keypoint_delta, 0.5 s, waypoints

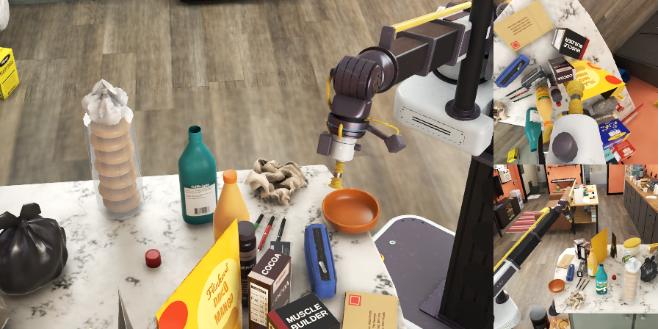R 143 922 1062, -16 92 -36, -33 -39 -86, 40. Camera 1349, -1 63 77, 100 1 0

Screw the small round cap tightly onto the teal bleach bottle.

R415521574423477478503483476
